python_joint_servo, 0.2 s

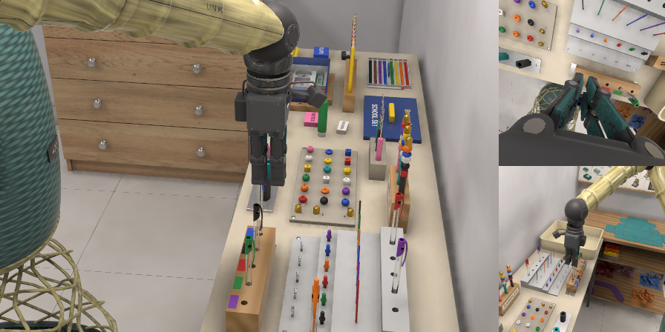R joints 150 37 39 121 -53 -65 62, 599 -170 176, 1 0 -100, -12 -99 0, 9. Torso joints 463. Camera 599 -1084 744, -3 85 -52, 100 3 0
arm.servo_j([2.610, 0.644, 0.678, 2.112, -0.927, -1.135, 1.075])
arm.gripper.move(0.009)
torso.move(0.463)

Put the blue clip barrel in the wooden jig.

arm.servo_j([2.601, 0.641, 0.667, 2.121, -0.940, -1.114, 1.081])
arm.gripper.move(0.000)
